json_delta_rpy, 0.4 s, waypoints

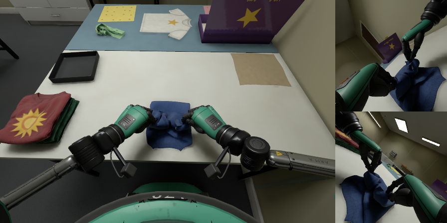R 359 -73 856, 42 31 -85, 68 51 52, 0, tips 14 50 124, 26 57 126, 2 46 124, -13 47 122, -28 49 109. L 361 58 858, 42 -32 -85, -68 51 -53, 0, tips 14 -44 124, 23 -54 127, 4 -46 123, -13 -47 121, -28 -49 110. Base. Head 0 51. Camera 122 0 1296, 54 0 -84, 0 -100 0

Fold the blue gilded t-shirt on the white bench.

{"right": {"position": {"x": -13.1, "y": 0.1, "z": -20.3}, "rotation": {"roll": 0.9, "pitch": -0.9, "yaw": 0.0}, "thumb": {"thumb_x": 5.1, "thumb_y": 28.6, "thumb_z": -14.9}, "index": {"index_x": -5.5, "index_y": -18.2, "index_z": -7.9}, "middle": {"middle_x": 2.2, "middle_y": -7.0, "middle_z": -4.2}, "ring": {"ring_x": 0.0, "ring_y": 0.7, "ring_z": -0.1}, "little": {"little_x": 0.1, "little_y": 0.1, "little_z": 0.0}}, "left": {"position": {"x": -12.4, "y": -0.2, "z": -20.1}, "rotation": {"roll": -0.9, "pitch": -1.1, "yaw": 0.0}, "thumb": {"thumb_x": 5.5, "thumb_y": -31.3, "thumb_z": -16.2}, "index": {"index_x": -4.7, "index_y": 23.3, "index_z": -10.8}, "middle": {"middle_x": 0.8, "middle_y": 3.9, "middle_z": -2.4}, "ring": {"ring_x": 0.0, "ring_y": 0.2, "ring_z": -0.1}, "little": {"little_x": 0.1, "little_y": 0.0, "little_z": 0.0}}}
